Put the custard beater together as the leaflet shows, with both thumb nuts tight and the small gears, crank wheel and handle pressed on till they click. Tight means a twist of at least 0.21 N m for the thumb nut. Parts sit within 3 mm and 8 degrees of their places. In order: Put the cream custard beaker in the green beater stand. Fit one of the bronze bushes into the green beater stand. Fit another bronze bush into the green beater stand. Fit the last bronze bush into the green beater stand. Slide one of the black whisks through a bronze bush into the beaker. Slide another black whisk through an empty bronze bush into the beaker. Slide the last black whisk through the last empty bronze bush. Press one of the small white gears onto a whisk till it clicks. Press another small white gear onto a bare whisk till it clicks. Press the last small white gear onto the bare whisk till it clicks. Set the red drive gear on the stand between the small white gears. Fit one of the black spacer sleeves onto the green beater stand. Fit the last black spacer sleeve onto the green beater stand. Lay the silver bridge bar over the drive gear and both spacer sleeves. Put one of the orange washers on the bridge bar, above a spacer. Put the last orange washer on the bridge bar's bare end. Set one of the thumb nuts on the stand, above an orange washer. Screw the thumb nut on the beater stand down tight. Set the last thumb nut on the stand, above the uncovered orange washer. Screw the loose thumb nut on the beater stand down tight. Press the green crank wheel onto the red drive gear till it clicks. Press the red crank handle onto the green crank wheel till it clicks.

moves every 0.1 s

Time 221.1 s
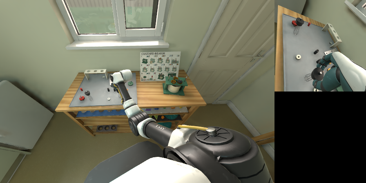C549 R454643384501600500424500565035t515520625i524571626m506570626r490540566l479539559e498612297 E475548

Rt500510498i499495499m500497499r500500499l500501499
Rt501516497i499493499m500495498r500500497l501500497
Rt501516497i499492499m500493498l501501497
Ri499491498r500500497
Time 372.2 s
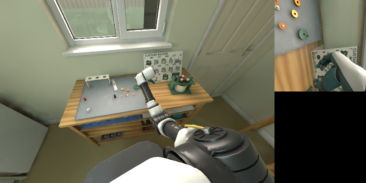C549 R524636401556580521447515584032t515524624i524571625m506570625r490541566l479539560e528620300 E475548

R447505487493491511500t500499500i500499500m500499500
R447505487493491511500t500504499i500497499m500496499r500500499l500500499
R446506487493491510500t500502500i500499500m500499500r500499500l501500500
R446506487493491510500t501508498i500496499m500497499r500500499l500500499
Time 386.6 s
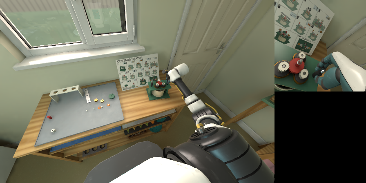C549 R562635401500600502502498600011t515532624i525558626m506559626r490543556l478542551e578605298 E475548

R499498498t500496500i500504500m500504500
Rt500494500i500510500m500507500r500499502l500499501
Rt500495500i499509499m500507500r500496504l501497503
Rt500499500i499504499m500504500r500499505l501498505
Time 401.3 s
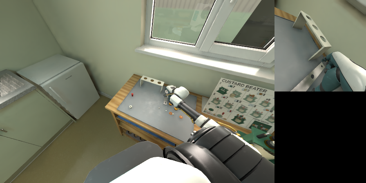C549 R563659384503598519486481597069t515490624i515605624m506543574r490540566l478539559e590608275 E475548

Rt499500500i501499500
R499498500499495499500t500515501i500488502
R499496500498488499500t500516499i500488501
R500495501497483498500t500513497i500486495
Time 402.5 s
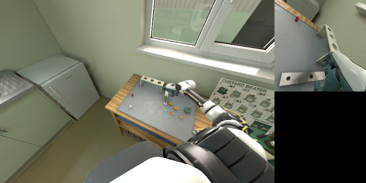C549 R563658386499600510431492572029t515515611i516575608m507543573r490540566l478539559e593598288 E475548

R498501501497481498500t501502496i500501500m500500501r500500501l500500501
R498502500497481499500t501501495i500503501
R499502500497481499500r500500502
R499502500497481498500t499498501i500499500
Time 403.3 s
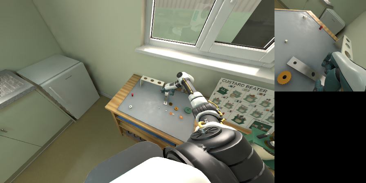C549 R562662387500600501405499530026t516518607i516575607m506543574r490540566l478539560e577601303 E475548

hold
hold
R500498498500500500500
hold
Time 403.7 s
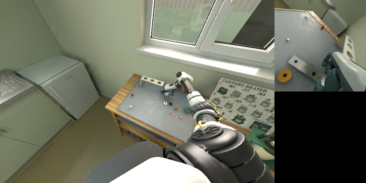C549 R562663387500600501404500528026t516519607i516576607m506543574r490540566l478539560e575601305 E475548

R499497498
R499491496500501500500
R500488494
R501496495
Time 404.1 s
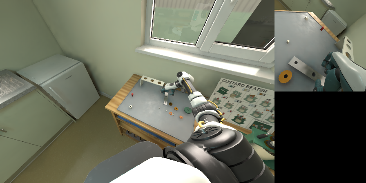C549 R562661386500600501404500529026t516519607i516576607m506543574r490540566l478539560e578600303 E475548

R500505497
R499506499499501500500
hold
R499498499500500500500
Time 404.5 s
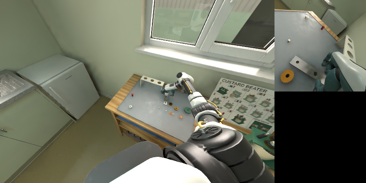C549 R562663385500600500404500529026t516519607i516576607m506543574r490540566l478539560e577601303 E475548

hold
hold
R499503499
R498510499
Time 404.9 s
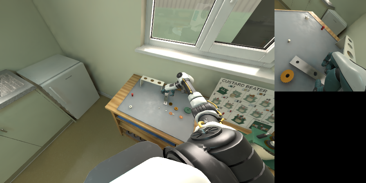C549 R562664385500600500404500529026t516519607i516576607m506543574r490540566l478539560e577601303 E475548

R498514499
R498514499
R499512498
R499509498
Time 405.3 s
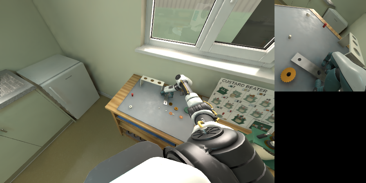C549 R562670385500600500404500529026t516519607i516576607m506543574r490540566l478539560e573603305 E475548

R499505498
hold
hold
Rt501505500i500496501
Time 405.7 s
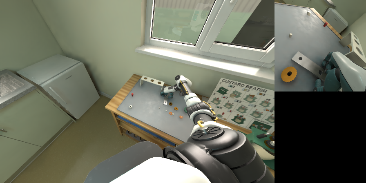C549 R562671386500600501404500529025t516519606i516575607m506543574r490540566l478539560e572603306 E475548

hold
Ri501496501
Ri500496501
Ri500496501
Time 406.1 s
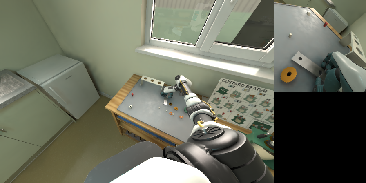C549 R562671386500600501404500529019t517523606i517571607m506543574r490540566l478539560e572603306 E475548

Rt500502500i500496501
Rt500503500i500496501
Rt500504500i500496501
Rt500499500i500500501
Rt500503499i500497499m500500499r500500499l501500499
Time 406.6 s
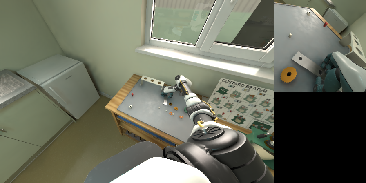C549 R562671386500600501404500529015t517525607i517567608m507543574r490540566l478539560e572603306 E475548

Rt501506497i501494497m500500497r500500497l501500497
Rt501509497i502492497
Rm500500497r500500497l501500497
Rt501509497i502490497m500500497r500500497l501500498
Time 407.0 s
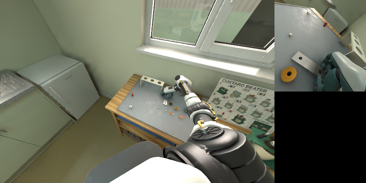C549 R562671386500600501404500529014t517526606i518567607m507543571r490540563l479539557e572603306 E475548

Rm500500497r500500497l501500498
Ri501490497m500500497r500500497l500500498
hold
Rm500500497r500501497l500500498
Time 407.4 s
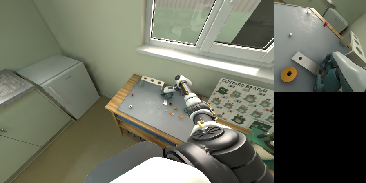C549 R562671386500600501404500529014t517526606i518567607m507543567r491540559l479539554e572603306 E475548

R499494498
R499485499m500500497l500501498
R500473500501500500500
R500462499m500501498r499501499
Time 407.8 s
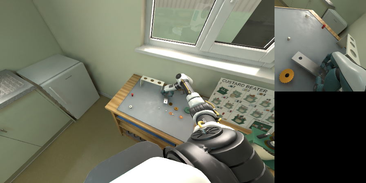C549 R562664386500600501404500529014t518526607i518566608m507543564r491541557l479540552e575602304 E475548

R500453499
R499447499m500501499l500501499
R499444498m500501499r500501499
R499444498
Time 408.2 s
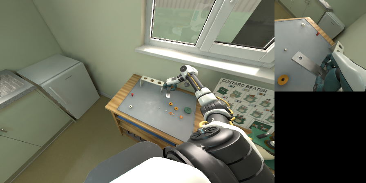C549 R562643386500600501404500529014t518526607i518566608m507545563r490542556l478541551e585595301 E475548

R499445499
R499447499
R499454499
R499460499
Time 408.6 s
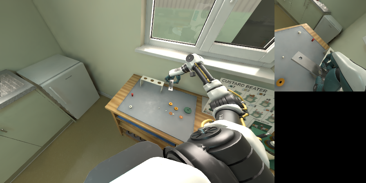C549 R562623386500600501404500529015t518526607i518566608m507545563r490542556l478541551e591585302 E475548

R499474499
hold
hold
R499498499
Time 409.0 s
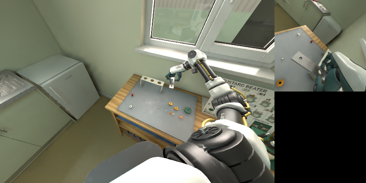C549 R562619386500600501404500529015t518526607i518566608m507545563r490542556l478541551e592582303 E475548

hold
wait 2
B499500496
B495500487
B490500474
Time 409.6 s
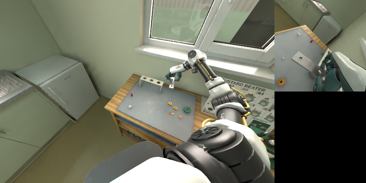C549 R562619386500600501404500529015t518526607i518566608m507545563r490542556l478541551e592582302 E475548

B485500461
B481500450
B477501440
B475501432
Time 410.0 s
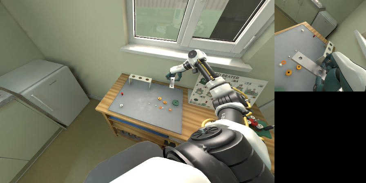C549 R562619385500600501404500529015t518526607i518566608m507545563r490542556l478541551e593581302 E475548

B473501426
R498498498 B472501424
B471501423
B472501425
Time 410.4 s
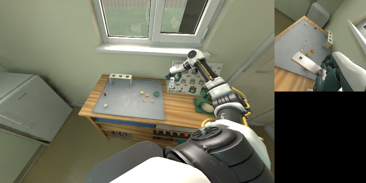C549 R562619386500600501404499529015t518526607i518566608m507545563r490542556l478541551e592582302 E475548

B474501429
B476501435
B479501445
B483501455
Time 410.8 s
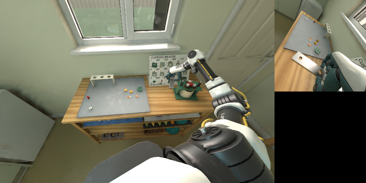C549 R562619386499600501404499529015t518526607i518566608m507545563r490542556l478541551e591582303 E475548

B488500467
B493500481
hold
hold
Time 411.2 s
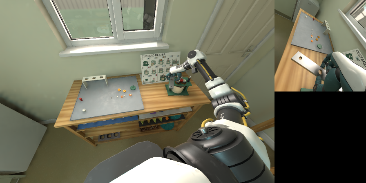C549 R562619386499600501404499529015t518526607i518566608m507545563r490542556l478541551e591582304 E475548

hold
hold
hold
hold
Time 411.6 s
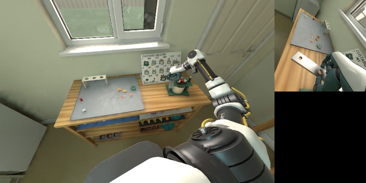C549 R562619386500600501404500529015t518526607i518566608m507545563r490542556l478541551e592582302 E475548

hold
hold
hold
R503499508500507500500
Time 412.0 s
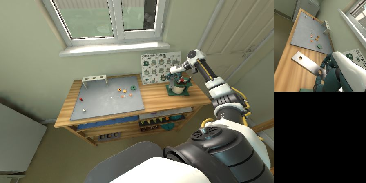C549 R562619386500600501405500530015t518526607i518566608m507545563r490542556l478541551e592582303 E475548

R507499517500514500500
R509499521500518500500
R509499521501519500500
R511499519501519500500t500508497i502490495r500501499
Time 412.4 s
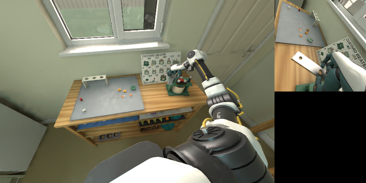C549 R566620395500600501415499553015t518526607i518566608m507545563r490542556l478541551e588585305 E475548

R513498518500519500500
R515498516500519499500
R516499515501519499500
R517499513501519499500
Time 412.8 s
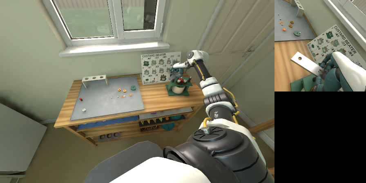C549 R573620402500600501433499574014t517526607i518566608m507545563r490543556l478541551e586586307 E475548

R518499513500519500500
R520498512500519500500
R520499510500519500500
R521498507501518499500
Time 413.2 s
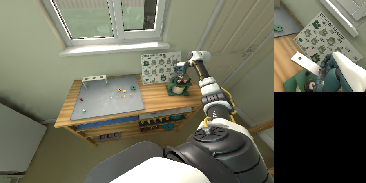C549 R581621408500600500455500590014t517526607i518566608m507545563r490543556l478541551e584586308 E475548

R521498505501518499500
R523498503500519499500
R523499501500519500500
R521502499500519500500
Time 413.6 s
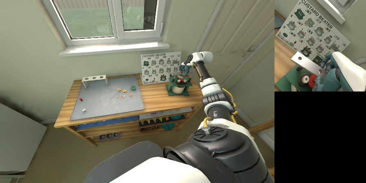C549 R591621410500600500481500598014t517526607i518566608m507545563r490543556l478541551e585586308 E475548

R519505498500518499500
R512509498500514499500
R504511498500508500500
R500508498
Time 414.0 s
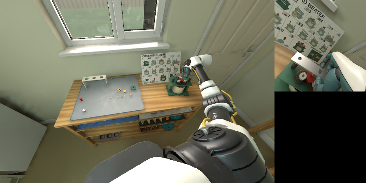C549 R596626409500600499498501600014t517526607i518566608m507545563r490543556l478541551e585588306 E475548

R499501498501501499500
hold
hold
hold
R499498499
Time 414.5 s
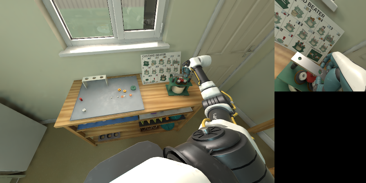C549 R596626409501600500499500600014t517526607i518566608m507545563r490543556l478541551e585588306 E475548

hold
R499499499
R499501498500501501500
R499502498501501501500
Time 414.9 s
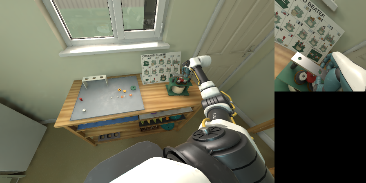C549 R596627410500600500499500600014t517526607i518566608m507545563r490543556l478541551e585589306 E475548

R499503498
R500503498
R499503498
R499503499
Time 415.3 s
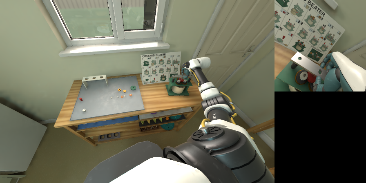C549 R596629410500600501499499600014t517526607i518566608m507545563r490543556l478541551e585589305 E475548

R499503499
R499503499
R499504498
R499504498
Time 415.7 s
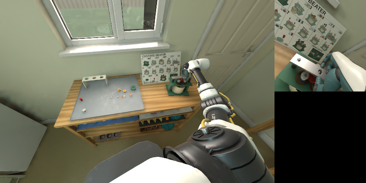C549 R596631410500600501499499600015t517526607i518566608m507545563r490543556l478541551e584590306 E475548

R499505498
R500507498
R500509498
R499497499
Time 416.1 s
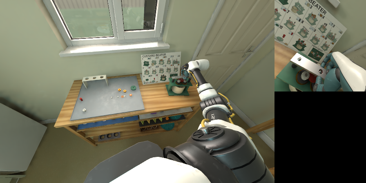C549 R596632410500600502499498600014t517527606i519566606m507545563r490543556l478541551e584591306 E475548

hold
R499497499
hold
hold
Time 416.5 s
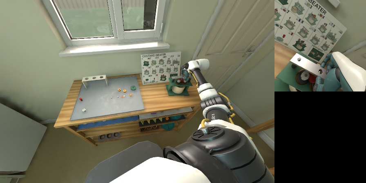C549 R596632410500600501499499600014t517526607i519566607m507545563r490543556l478541551e584591306 E475548

hold
R499498497
R500500497500501501500
R500501497
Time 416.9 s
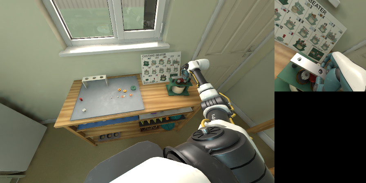C549 R596632410499600501500499600014t517526607i519566607m507545563r490543556l478541551e584591305 E475548

R499502497
R499502497
R499502498t501508497i500491496
R499502498
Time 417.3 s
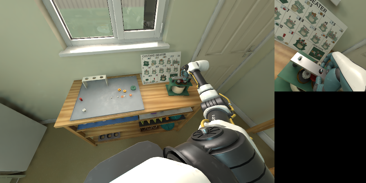C549 R596634409499600501500499600014t517526607i518566607m507545563r490543556l478541551e584591305 E475548

R499502498
hold
hold
R499498498
